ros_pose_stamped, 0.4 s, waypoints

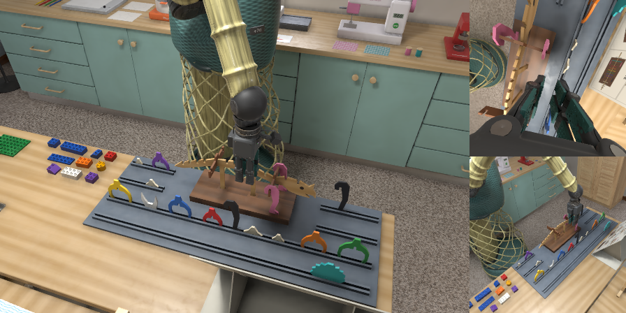R 726 -320 197, -1 -1 -100, 71 -71 0, 22. Base. Camera 1408 -691 935, -68 33 -66, 45 89 -1
pose: {position: {x: 0.7264, y: -0.3197, z: 0.1970}, orientation: {x: 0.924, y: 0.383, z: -0.005, w: 0.001}}
gripper: {position: 0.0220}
base: {forward: 0.0000, left: 0.0000, turn_left: 0.000}

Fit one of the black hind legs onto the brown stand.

pose: {position: {x: 0.7446, y: -0.3794, z: 0.1749}, orientation: {x: 0.923, y: 0.385, z: -0.009, w: 0.005}}
base: {forward: -0.0002, left: 0.0000, turn_left: 0.001}
